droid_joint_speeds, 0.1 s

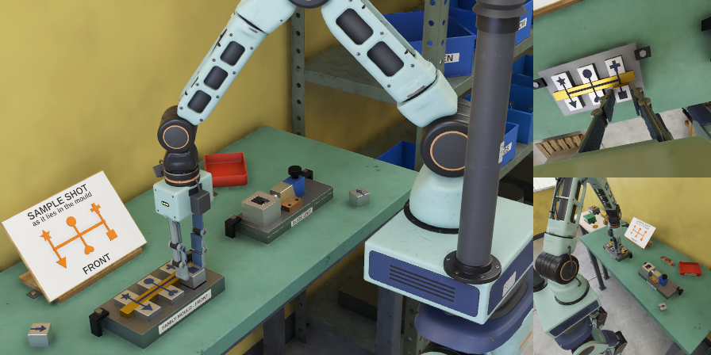R joints -25 36 6 109 -7 36 38, 435 235 77, 0 -1 -100, -3 -100 1, 33. Torso joints 399. Base. Camera -508 1223 987, 53 -70 -47, -80 -60 -3

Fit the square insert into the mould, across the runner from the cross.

[-0.01, 0.04, -0.01, 0.00, -0.01, -0.04, 0.01, 0.84, 0.000, 0.000, 0.000, 0.00]
